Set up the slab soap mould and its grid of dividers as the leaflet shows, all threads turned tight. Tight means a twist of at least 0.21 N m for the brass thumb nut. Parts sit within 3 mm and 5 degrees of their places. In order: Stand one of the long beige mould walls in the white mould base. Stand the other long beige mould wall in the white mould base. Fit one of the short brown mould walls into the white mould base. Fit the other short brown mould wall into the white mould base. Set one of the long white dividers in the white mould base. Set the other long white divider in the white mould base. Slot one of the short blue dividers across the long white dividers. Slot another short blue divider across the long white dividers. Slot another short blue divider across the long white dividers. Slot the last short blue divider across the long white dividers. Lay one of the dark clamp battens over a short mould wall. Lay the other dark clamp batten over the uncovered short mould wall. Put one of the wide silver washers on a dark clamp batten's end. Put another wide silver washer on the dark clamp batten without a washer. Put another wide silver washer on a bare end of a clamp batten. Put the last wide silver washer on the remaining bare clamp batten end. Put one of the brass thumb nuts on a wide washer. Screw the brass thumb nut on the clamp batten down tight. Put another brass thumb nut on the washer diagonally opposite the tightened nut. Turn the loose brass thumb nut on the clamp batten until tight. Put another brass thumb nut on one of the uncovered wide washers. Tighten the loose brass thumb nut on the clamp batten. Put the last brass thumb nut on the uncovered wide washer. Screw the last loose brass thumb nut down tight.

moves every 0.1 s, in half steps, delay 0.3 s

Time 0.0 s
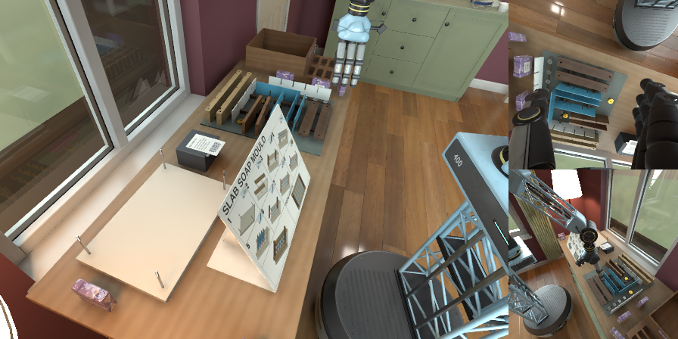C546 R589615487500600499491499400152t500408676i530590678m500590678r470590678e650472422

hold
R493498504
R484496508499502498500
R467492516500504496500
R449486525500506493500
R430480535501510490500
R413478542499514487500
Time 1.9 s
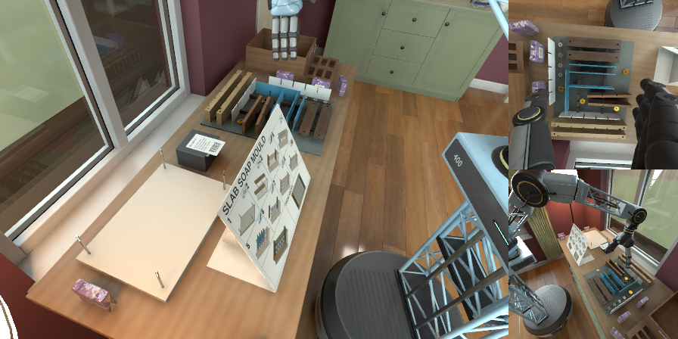C546 R545607510524597492468500405152t500408676i530590678m500590678r470590678e611502442

hold
B505500499
B518500496
B534500492
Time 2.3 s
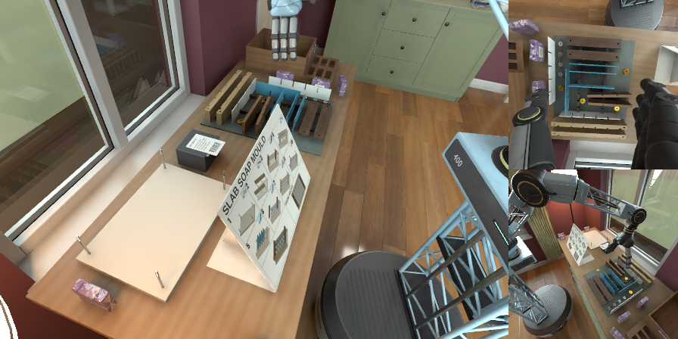C546 R545607509523597492468500405152t500408676i530590678m500590678r470590678e611502442

B544500489
B544499489
B533500491
B517500496
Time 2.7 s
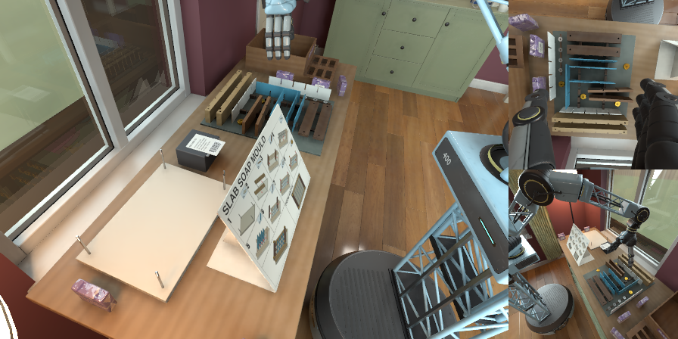C546 R536607513523597492466500406152t500408676i530590678m500590678r470590678e600502444

hold
hold
hold
hold
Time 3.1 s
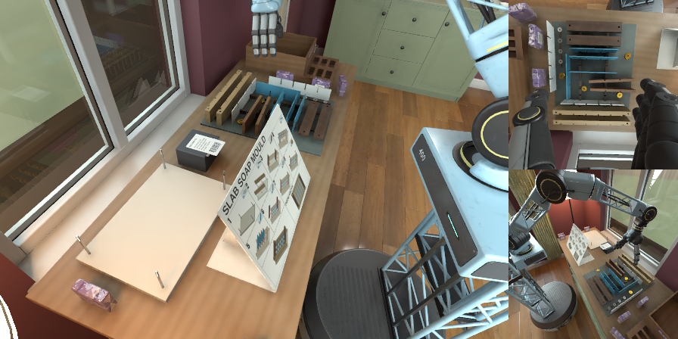C546 R530607516523597491465500406152t500408676i530590678m500590678r470590678e593502446

hold
R502498499
hold
hold
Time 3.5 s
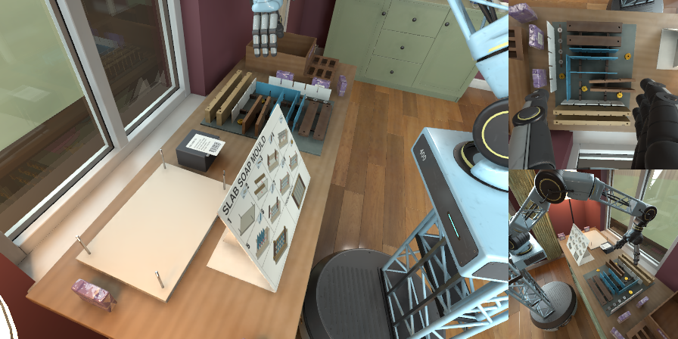C546 R530607516523597492465500406152t500408676i530590678m500590678r470590678e593502446

R494510502500506500500t500503500i500497500m500497500r500497500
R485520506499514503500t500506500i500494500m500494500r500494500
R471538510501526504500t500509500i500491500m500491500r500491500
R464550515500540507500t500510500i500490500m500490500r500490500
R456562517502554511500t500510499i500490499m500490499r500490499
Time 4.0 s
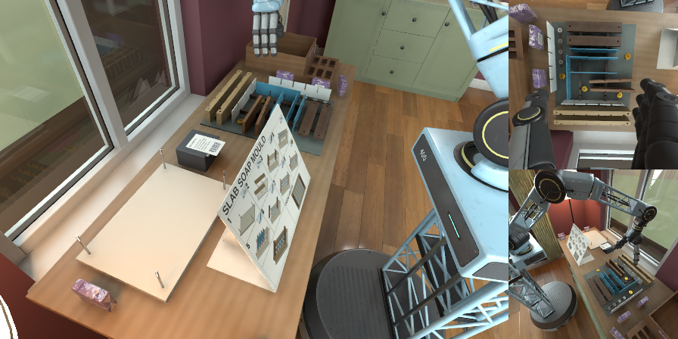C546 R529608516523597491462500407152t500410676i530588678m500588678r470588678e592504447

R453566520505562511500t500508499i500490499m500490499r500490499
R452566518506568513500t500507500i500490500m500490500r500490500
R452564515506570513500t500506500i500490500m500490500r500490500
R455564516508572512500t500507500i500489500m500489500r500489500
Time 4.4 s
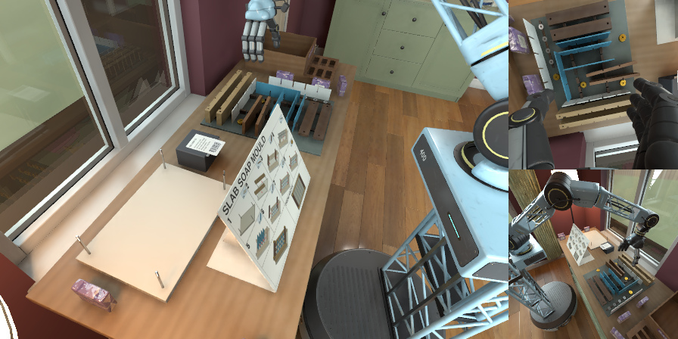C546 R522617519515598486440498420133t500420676i530577678m500577678r470577678e588511450

R455562516509570510500t500508500i500489500m500489500r500489500
R452564515511570509500t500508499i500488500m500488500r500488500
R450566515513570508500t500509499i500488500m500488500r500488500
R450574515513570505500t500509500i500488500m500488500r500488500
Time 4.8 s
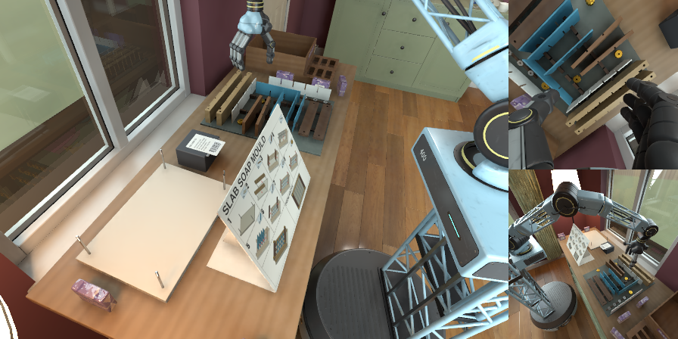C546 R511633523500599487406495465110t500429676i530562678m500562678r470562678e583520453

R451576514512564504500t500510500i500489500m500489500r500489500
R462566511509548503500t500510500i500489500m500489500r500489500
R478552507508530502500t500510500i500489500m500489500r500489500
R492532503506514501500t500510500i500488500m500488500r500488500
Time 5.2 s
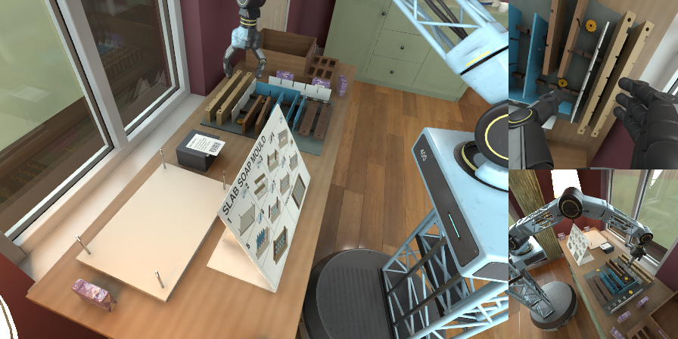C546 R500647526492600497401493514086t500438676i530548678m500548678r470548678e573527451

R497516499t500511500i500488500m500488500r500488500
R500506500501500502500t500512500i500488500m500488500r500488500
R500502500t500512500i500490500m500490500r500490500
Rt500512500i500495500m500495500r500495500
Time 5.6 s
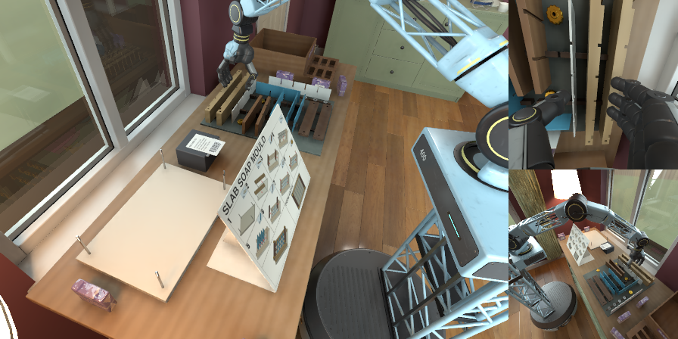C546 R496657527492600503406491532065t500448676i530536678m500536678r470536678e569531450

Rt500512500i500497500m500497500r500497500
Rt500512500
Rt500503499i500498499m500498499r500498499
Rt500510496i500493498m500493498r500493498
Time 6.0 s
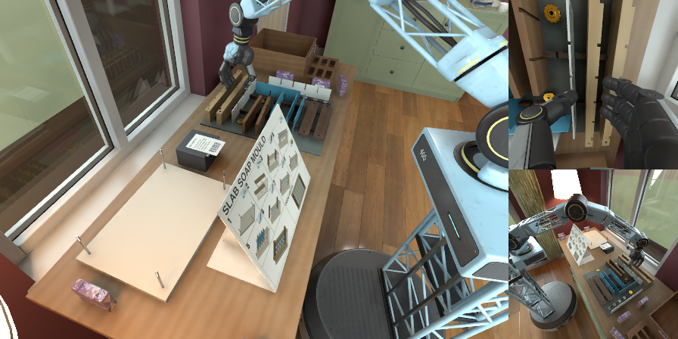C546 R496658527491600503406491533039t500462676i530524678m500524678r470524678e569531450

Rt500502500i500497500m500497500r500497500
Rt500505501i500495501m500495501r500495501
Rt500506502
Rt500510500i500496500m500496500r500496500
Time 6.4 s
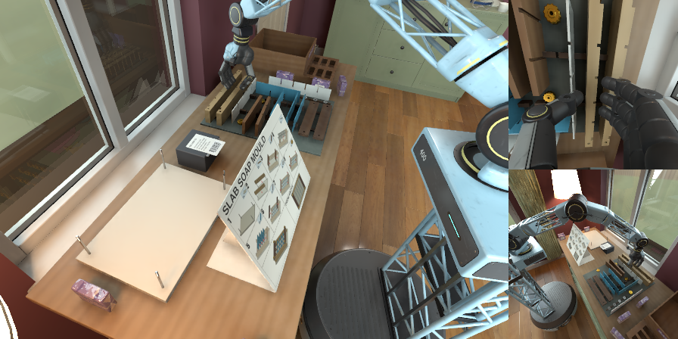C546 R496658527491600503406490532024t500473674i530520677m500520677r470520677e569531450

Rt500505500i500499500m500499500r500499500
Rt500508497i500494498m500494498r500494498
Rt500501500i500498500m500498500r500498500
Rt500503500i500498500m500498500r500498500
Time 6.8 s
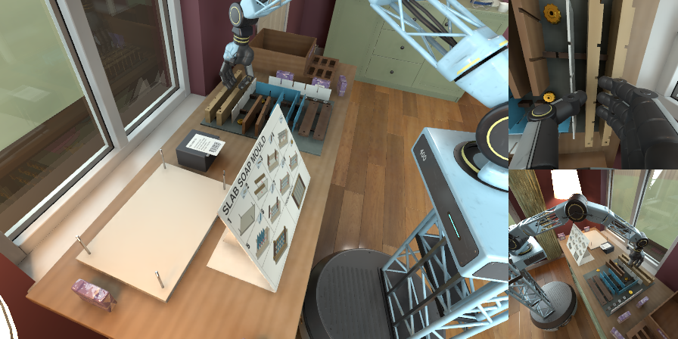C546 R496658527491600503406490532013t500480676i530516678m500516678r470516678e569531450

Rt500507498i500497499m500497499r500497499
Rt500498501i500501500m500501500r500501500
Rt500500502i500500501m500500501r500500501
Rt500504499i500498500m500498500r500498500
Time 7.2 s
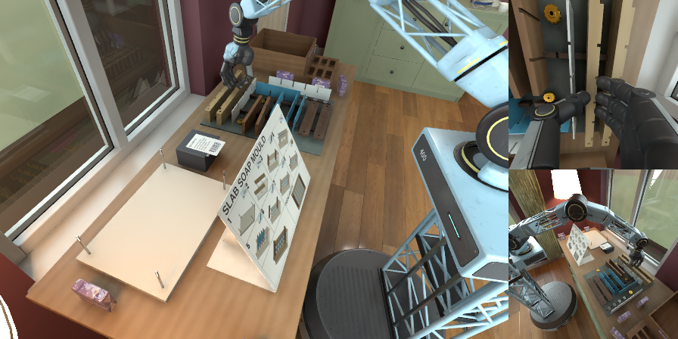C546 R496658527491600503406491532007t500483675i530514678m500514678r470514678e569531450

Rt500499501i500501501m500501501r500501501
Rt500500501i500500501m500501500r500501500
R500500500t500498501i500501500m500501500r500501500
R499502506499500496500
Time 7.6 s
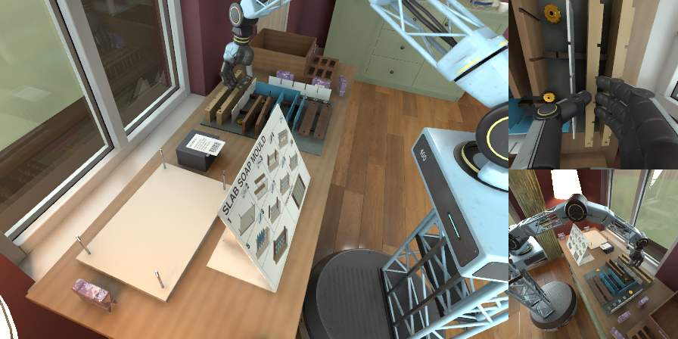C546 R496658527491600503406491532003t500486675i530512678m500512678r470512678e569531450

R498506508497500492500
R495508511496500491500
R497508509496500491500
R497506509497500492500
R498506508498502494500
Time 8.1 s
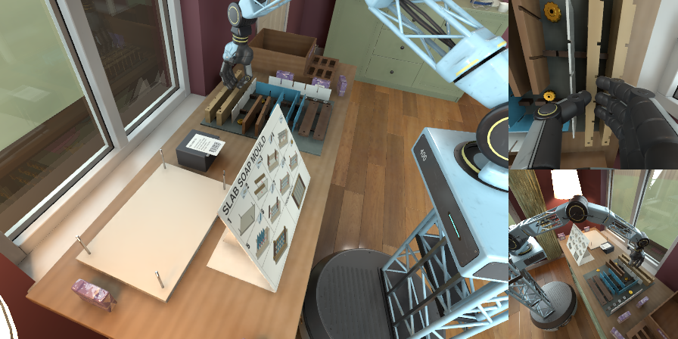C546 R496659528495600502406494532005t500485676i530513678m500513678r470513678e567536450

R499508506
R498510501
R499512498
R501512497
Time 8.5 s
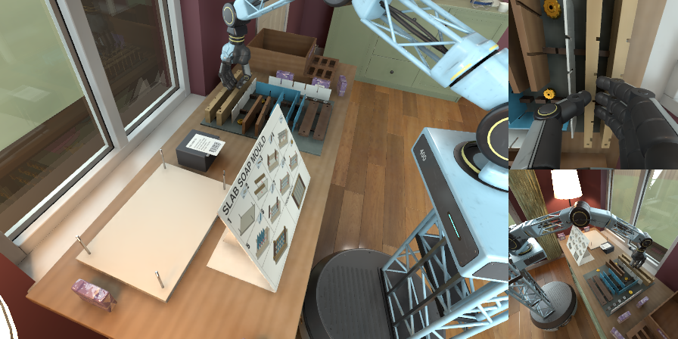C546 R495660530500600500406500533005t500484676i530513678m500513678r470513678e565543451

R502512499
R500500500
R500498500
hold
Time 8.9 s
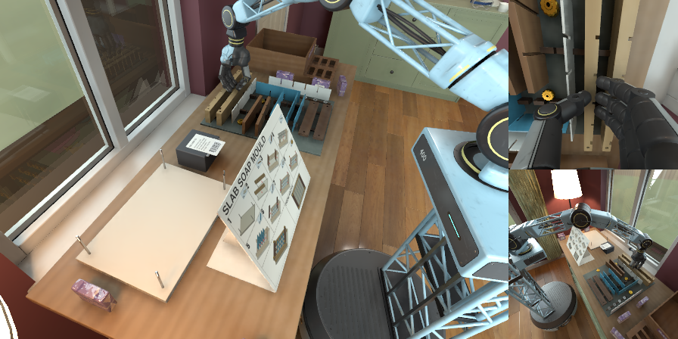C546 R495662530500600500406500533005t500485676i530513678m500513678r470513678e564544451

hold
hold
hold
Rt500501500i500499500m500499500r500499500
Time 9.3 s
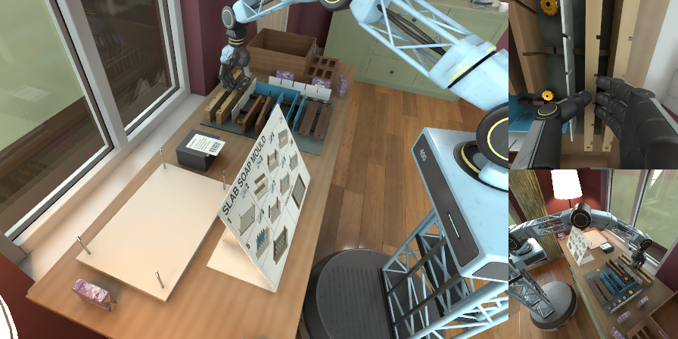C546 R495662530500600500406500533005t500485676i530513678m500513678r470513678e565544451

Rt500505500i500496500m500496500r500496500
hold
Rt500499500i500496500m500495500r500495500
Rt500503499i500499500m500499500r500499500
R497498499t500510495i500497498m500497498r500497498
R500494500t500521490i500492496m500492496r500492496
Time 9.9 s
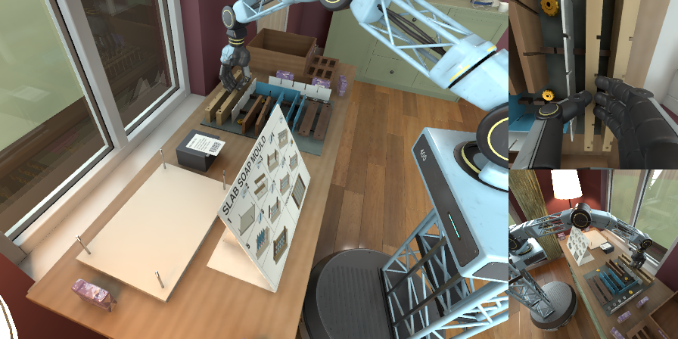C546 R495662530500600500406500533000t500487676i530510678m500510678r470510678e565543451

R500484500t500528485i500487494m500487494r500487494
R500470500
R500448500t500527485
R499430498
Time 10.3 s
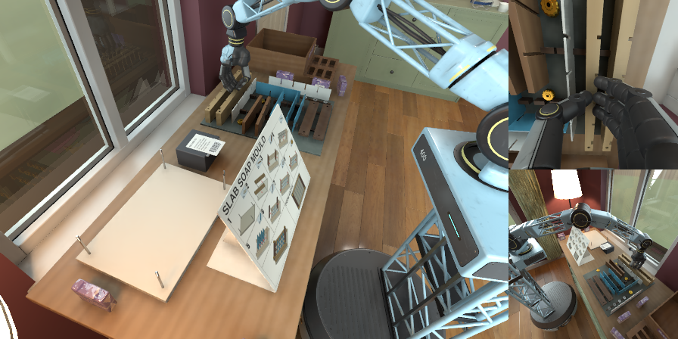C546 R495662530500600500406500533000t500487676i530510678m500510678r470510678e565543451

R495418482
R490418461
R482440427
R476468403
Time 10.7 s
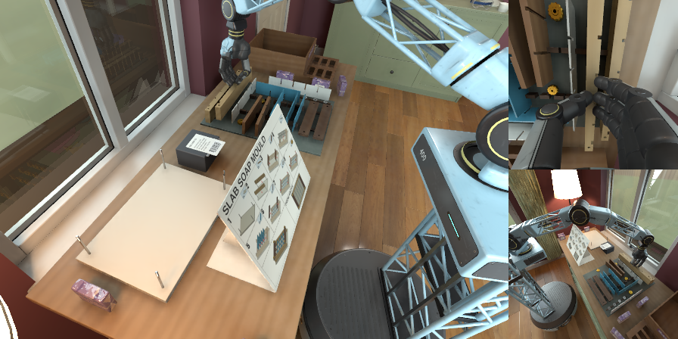C546 R495650530500600500406500533000t500487676i530510678m500510678r470510678e566534449

R473486388
R472490386
R472490386
R472492386
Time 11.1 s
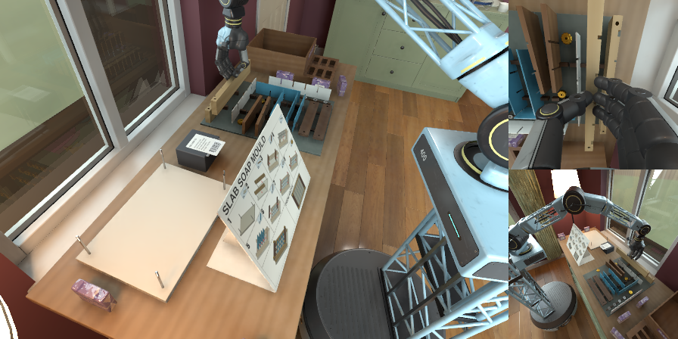C546 R491640514500600500406499533000t500487676i530510678m500510678r470510678e565519438

R472492386497502499500
R473490388
R471490389
R472492386
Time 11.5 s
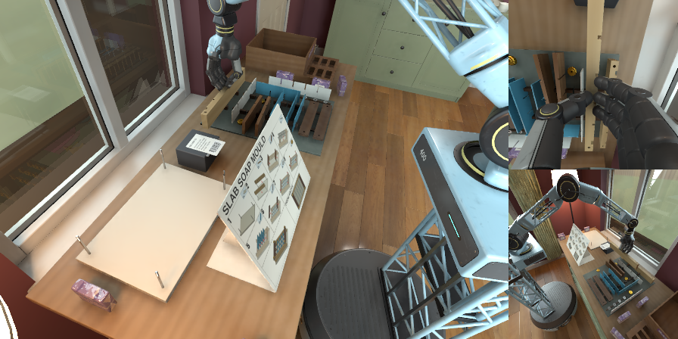C546 R486639493500600501406499533000t500488676i530510678m500510678r470510678e563510429

R472492386
R472490386500502500500
R472490386
R472490386
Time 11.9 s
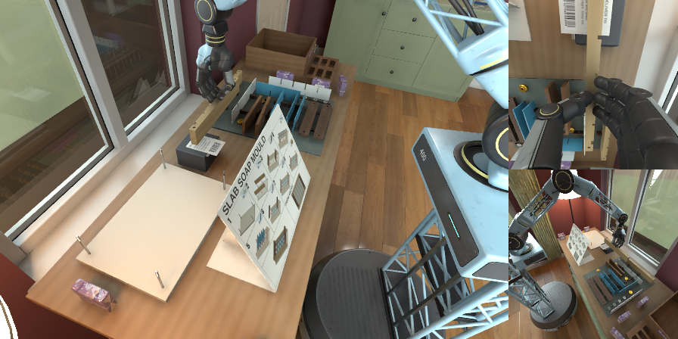C546 R480638467500600500406500534000t500487676i530510678m500510678r470510678e559501414

R473492388
R473492388
R472492386499502498500
R472492386
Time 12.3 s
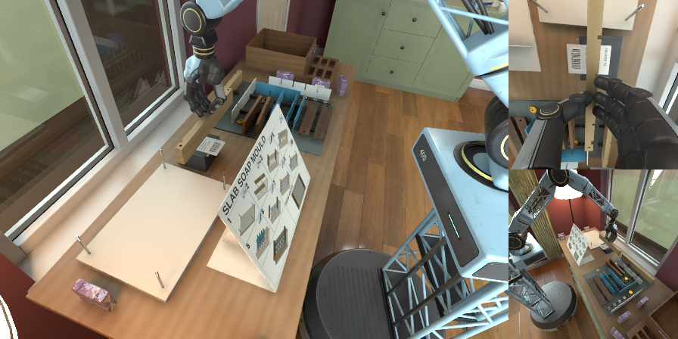C546 R474636443500600500406500535000t500488676i530510678m500510678r470510678e557496401

R472492386
R473490388
R473490388498500501500
R472492386498502501500
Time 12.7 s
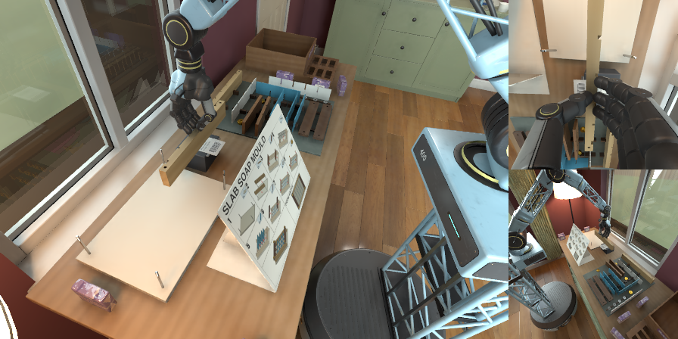C546 R468635419500600500407500536000t500488676i530510678m500510678r470510678e554493388

R472492386
R472492386
R473492388
R473492388
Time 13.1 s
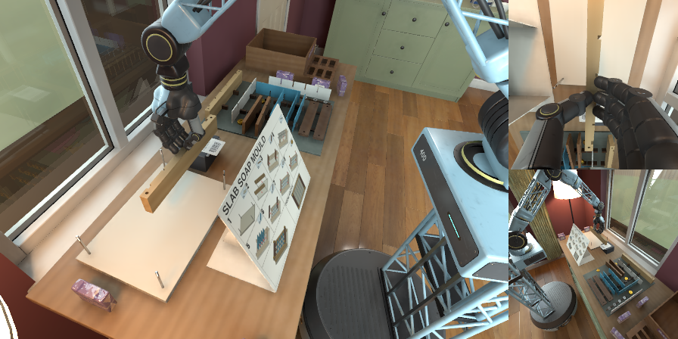C546 R463634396500600500407500537000t500488676i530510678m500510678r470510678e552492376

R473492388
R472492386500502500500
R472494391
R476496396
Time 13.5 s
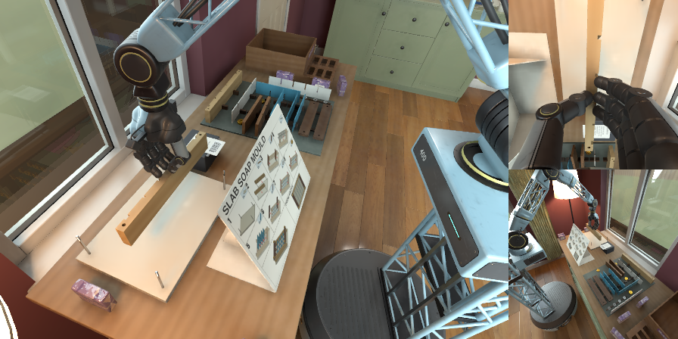C546 R457632372500600500407500537000t500488676i530510678m500510678r470510678e549493364

R480502417
R487510441
R493512471
R497508488
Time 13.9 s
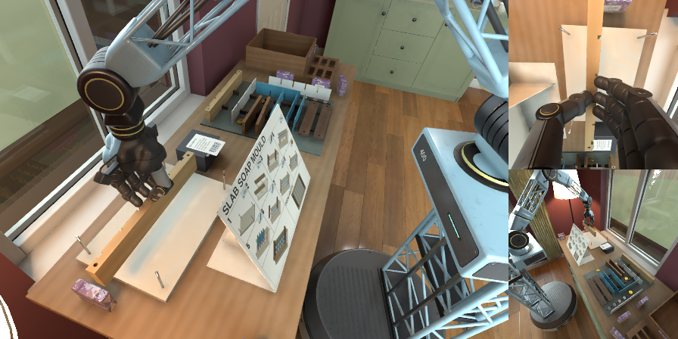C546 R452632350500600501407500538000t500488676i530510678m500510678r470510678e547496353

hold
hold
hold
R501510502
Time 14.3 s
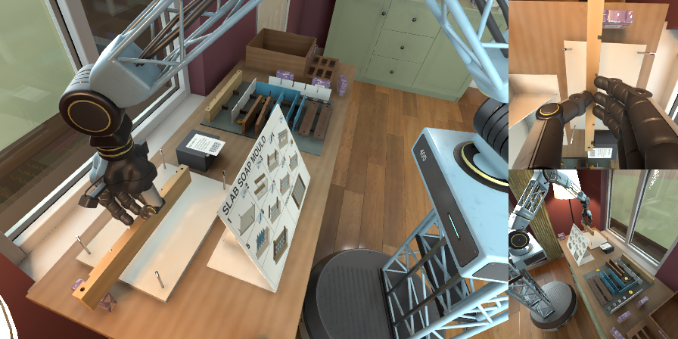C546 R450634344500600501407500538000t500488676i530510678m500510678r470510678e545498351

R501524502e491512508
R500544500
R500556500
R500570500498500501500
R500576500
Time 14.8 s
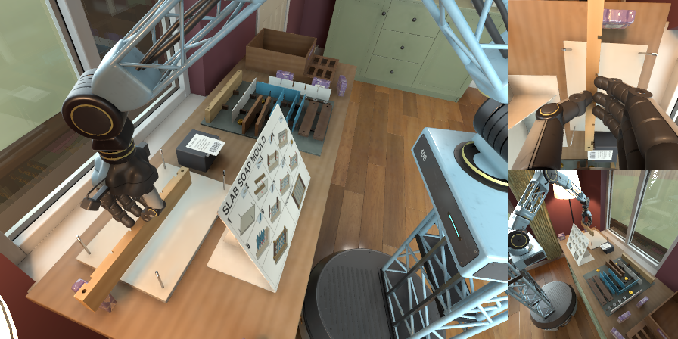C546 R450638344500600500407500538000t500488676i530510678m500510678r470510678e543501352

R501566502
R503548501
R502526499
R500512500
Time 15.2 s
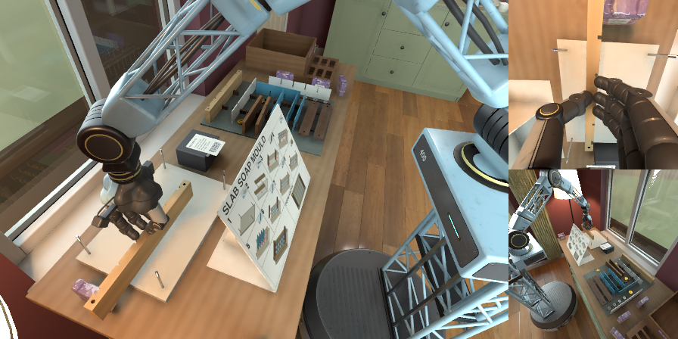C546 R450653344500600500407500538000t500488676i530510678m500510678r470510678e538509352

R500502500
hold
hold
hold
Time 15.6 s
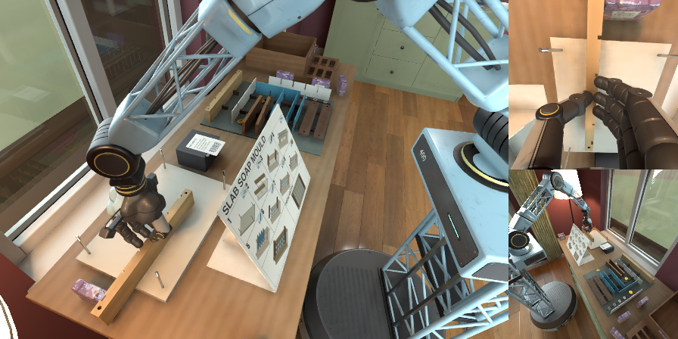C546 R450658344500600500407500538000t500488676i530510678m500510678r470510678e536511351

Rt500523487i500489494m500489494r500489494
Rt500509494i500499497m500499497r500499497
Rt500492499i500511500m500511500r500511500
Rt500485500i500513500m500513500r500513500
Rt500482502i500514501m500514501r500514501
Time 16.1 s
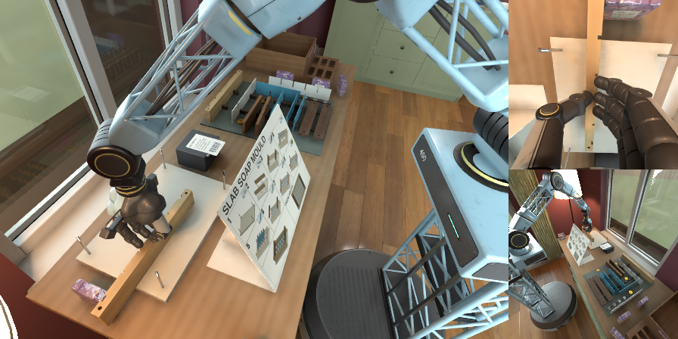C546 R450658344500600500407500538000t500488676i530510678m500510678r470510678e536511351

Rt500489502i500508501m500507501r500507501
Ri500503501
Rt500499500
R499504496503500508500
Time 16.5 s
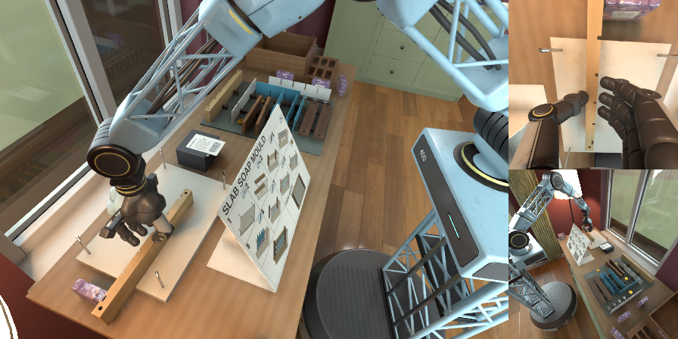C546 R450658344500600500407500538025t500475675i530524678m500524678r470524678e536511352

R497508488507498517500
R499514484508498519500
R499518488505500511500
R500520500
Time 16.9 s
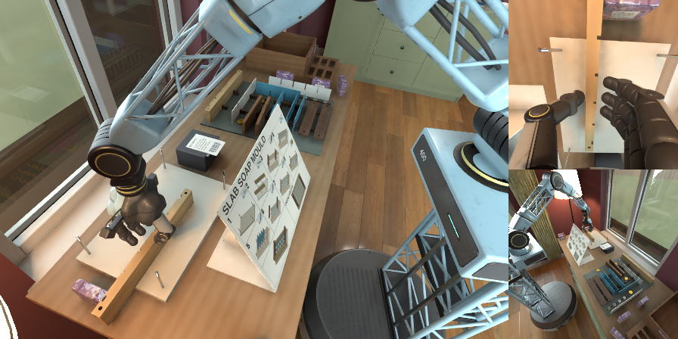C546 R450659343496600501407496538029t500473676i530525678m500525678r470525678e537509349

R498516501
hold
hold
R500500500
